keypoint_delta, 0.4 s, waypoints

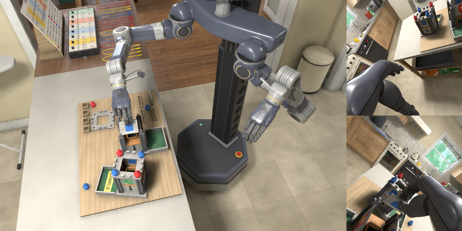R -227 979 798, 4 92 -40, 22 -40 -89, 2, tips 15 39 125, 24 56 125, 6 56 126, -10 42 56, -22 42 51. L 288 940 715, 0 100 0, 74 0 67, 96, tips 15 12 123, 21 -106 124, 4 -106 125, -13 -107 122, -28 -104 102. Base. Camera 1219, -3 77 64, 100 3 0

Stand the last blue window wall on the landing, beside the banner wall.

R499511502502497494501500503t501510497i499496499m499496498r500500500l501499500 L500500500500500500500500500 B500501500
